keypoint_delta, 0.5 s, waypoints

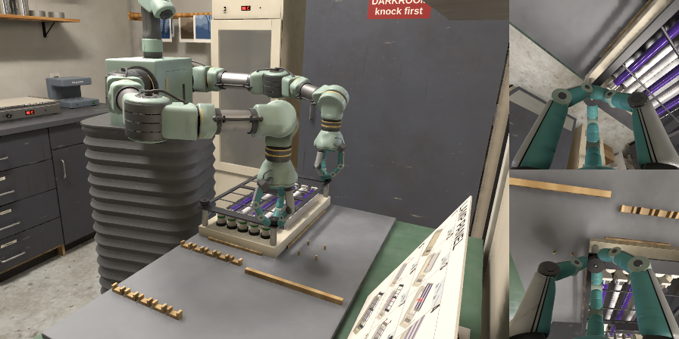R 59 400 868, 0 100 1, -60 0 80, 20, tips 0 -18 146, 25 0 145, -7 9 146. L 235 397 1187, -2 100 -1, -74 -2 -67, 16, tips 0 15 144, 9 12 137, -14 -11 145. Base. Camera 1359, 1 30 95, 100 -2 0

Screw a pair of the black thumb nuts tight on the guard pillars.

R499498500532500523464500481t500491501i504511501m483506500 L503500502499500497505499504t499474483i474496485m530528471 B500500500
